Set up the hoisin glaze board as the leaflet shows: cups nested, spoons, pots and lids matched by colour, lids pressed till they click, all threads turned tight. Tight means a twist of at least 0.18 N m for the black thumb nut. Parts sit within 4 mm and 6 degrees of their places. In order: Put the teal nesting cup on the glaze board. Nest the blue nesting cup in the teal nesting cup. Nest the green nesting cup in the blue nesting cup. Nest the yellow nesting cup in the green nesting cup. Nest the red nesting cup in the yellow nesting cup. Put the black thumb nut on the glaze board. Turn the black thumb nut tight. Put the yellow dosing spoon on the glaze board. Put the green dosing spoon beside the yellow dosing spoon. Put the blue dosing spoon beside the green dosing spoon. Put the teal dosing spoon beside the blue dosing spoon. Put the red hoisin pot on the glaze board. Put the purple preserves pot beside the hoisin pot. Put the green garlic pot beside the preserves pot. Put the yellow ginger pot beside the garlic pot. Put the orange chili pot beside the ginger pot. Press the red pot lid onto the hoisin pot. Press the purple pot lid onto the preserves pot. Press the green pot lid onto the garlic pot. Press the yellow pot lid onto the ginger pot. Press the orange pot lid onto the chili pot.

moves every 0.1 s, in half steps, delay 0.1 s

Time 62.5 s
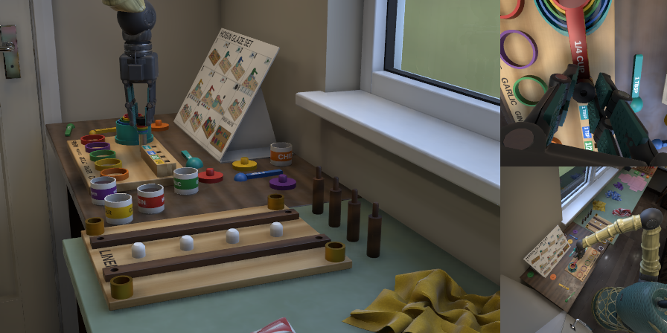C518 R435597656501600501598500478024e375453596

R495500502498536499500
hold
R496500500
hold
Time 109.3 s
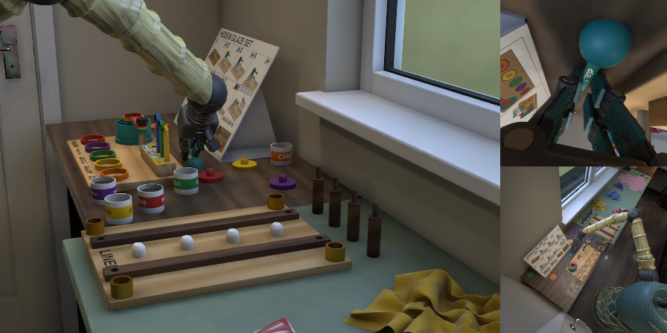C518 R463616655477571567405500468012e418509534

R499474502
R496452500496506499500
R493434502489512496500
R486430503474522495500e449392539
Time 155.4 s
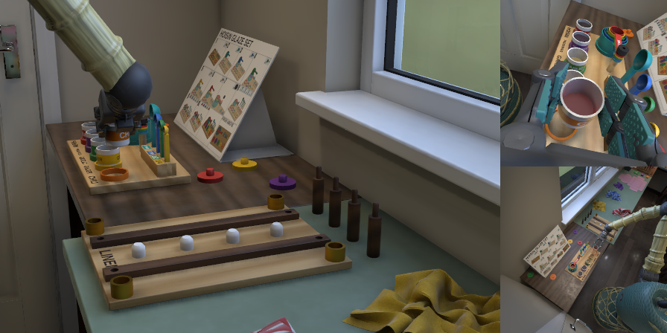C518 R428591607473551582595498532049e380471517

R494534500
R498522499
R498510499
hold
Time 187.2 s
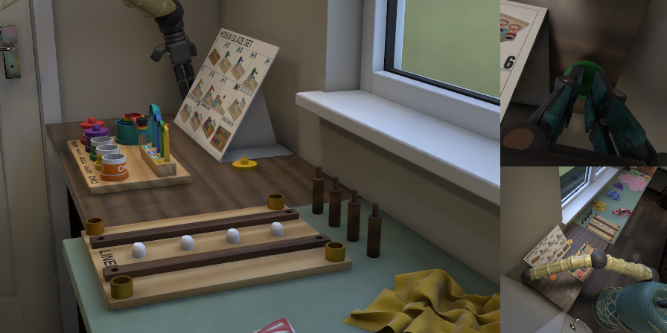C518 R448601765523597506476500597015e382499661

R413466448499500504500
R422468435498500506500e472414449
R433470422497498507500e482422438
R450474405497496509500e494426425
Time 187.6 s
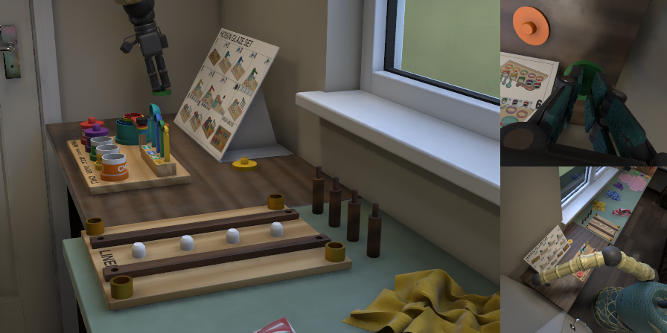C518 R430594753521598506475500597015e374479650

R462478390497496509500e502432415
R478480381496498511500e513442407
R488484376496498511500e522452401
R495486376495496513500
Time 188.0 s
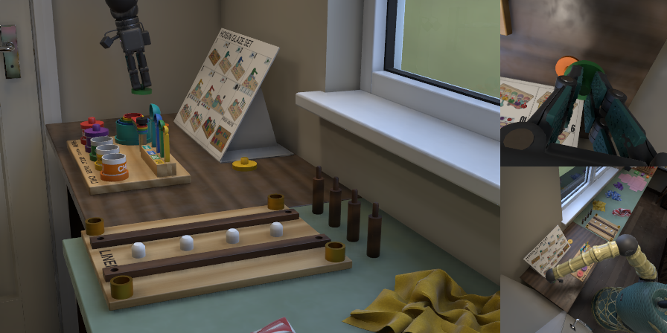C518 R422589728515599505473499596015e375465630

R495488376495496513500
R495486375496496511500
R495486375494496511500e516474393
R495486375494496511500e519480392
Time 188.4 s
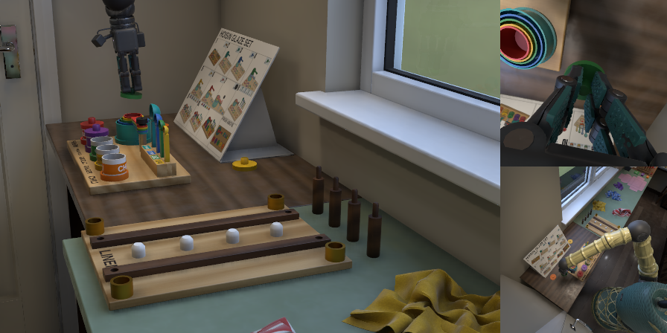C518 R420587701507600503470499595015e379458607

R497488375496496511500
R497486377496496511500
R496486379494496511500
R495492394494496511500e505498406
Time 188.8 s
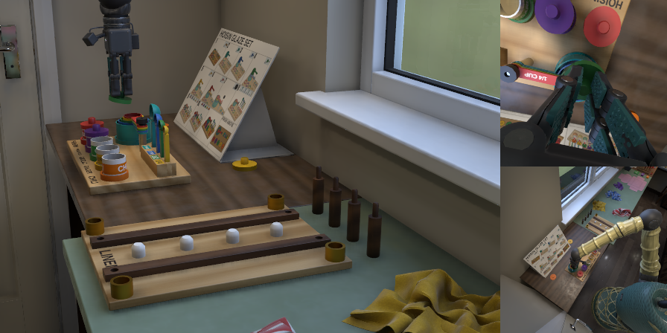C518 R419584674499600501467499594015e380454582

R497498409495498509500e507504419
R500506430496498505500
R500514442497498503500
R498522452497498503500
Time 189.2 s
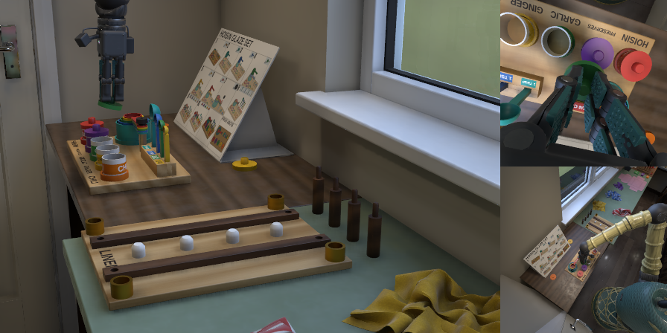C518 R418584655494600499465499594015e380454568

R499528457
R498536461499500502500
R498536465499500502500
R498532476
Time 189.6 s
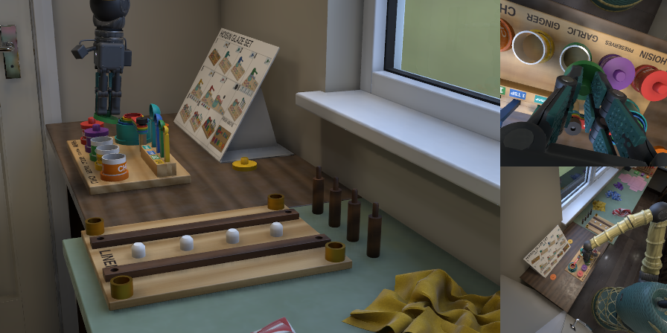C518 R417591646492600498465499594015e382456564

R499524485e510506495
R498512493
R499502497
hold
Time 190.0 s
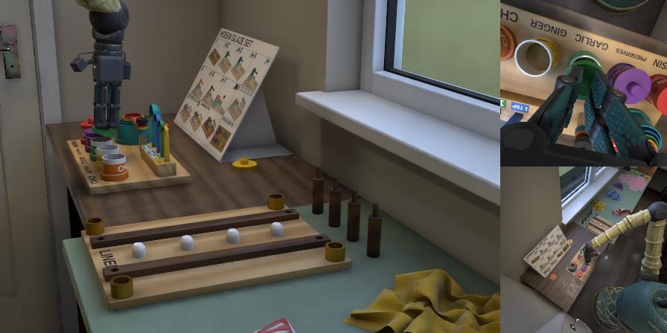C518 R417595643492600498464499593015e383457564

hold
R498506499504500489500
R496510499508500478500
R496510500506500483500
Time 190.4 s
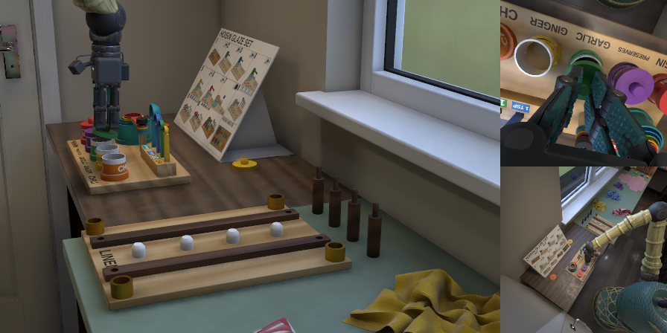C518 R417596643500600501464499593015e379454566

R497510501
R498510499
R493504495501500498500
R485500494503500493500
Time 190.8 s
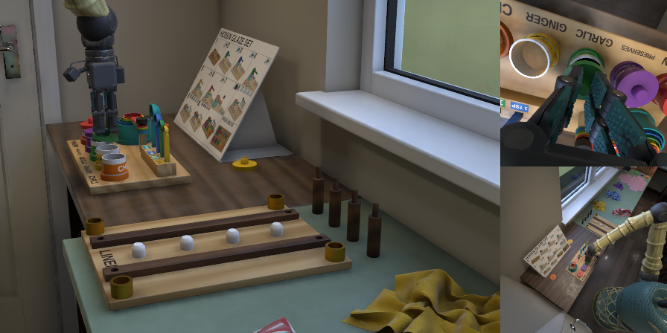C518 R416598642503600502464499593015e378452568

R484500496504500489500
R489504496506500483500
R493506497508500478500e440466552
R494504500508500479500
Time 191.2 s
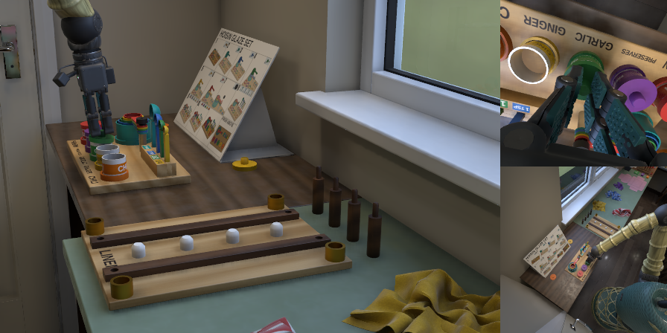C518 R413599641515599507464499593015e368446575

R497502501506500485500
hold
hold
hold
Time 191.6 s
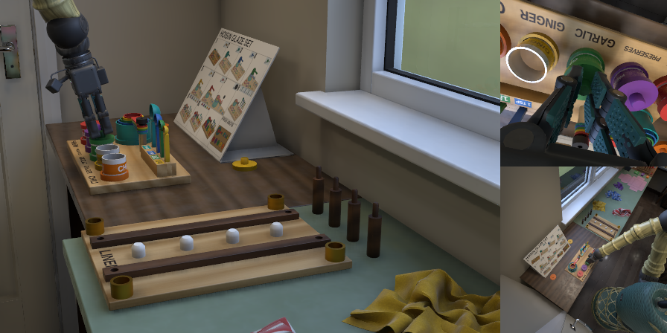C518 R413599641522597509464499593015e362443582

R500500500500500500512
hold
hold
hold
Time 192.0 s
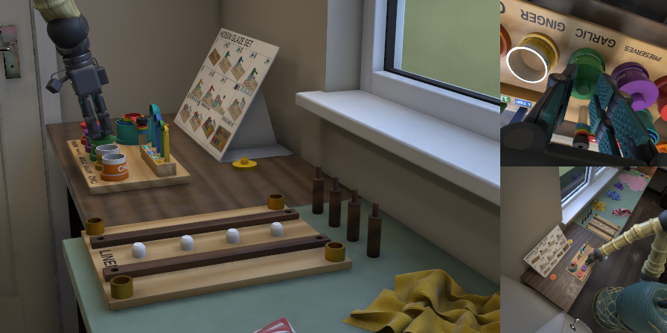C518 R413600641522597509464499593027e362444582

R500500500499500502500
R499502502497500507500
R502504501492500516500
R506506502488500526500
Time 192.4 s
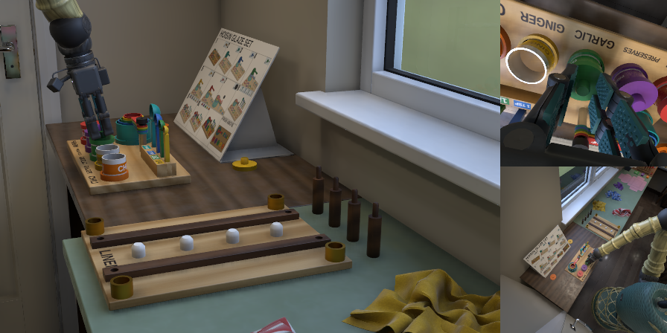C518 R413600641516599506464500593027e368446577

R506506502490500526500
R502504501492500521500e557538461
R497500501495500513500
hold
